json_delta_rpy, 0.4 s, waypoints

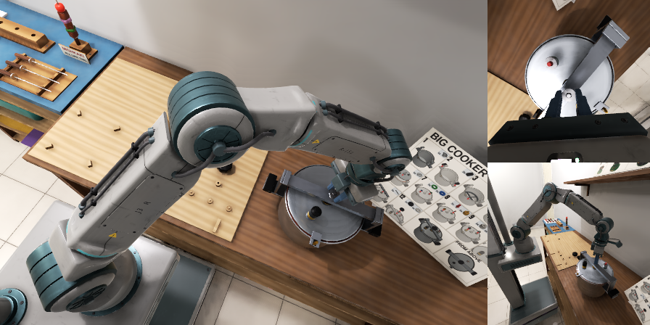R 447 -448 997, 1 1 -100, -76 -65 -1, 26. Base. Camera 100 -247 1626, 46 7 -88, 36 -93 11

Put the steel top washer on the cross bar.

{"arm": {"position": {"x": 0.0, "y": -0.1, "z": -14.5}, "grip": 0.22}}
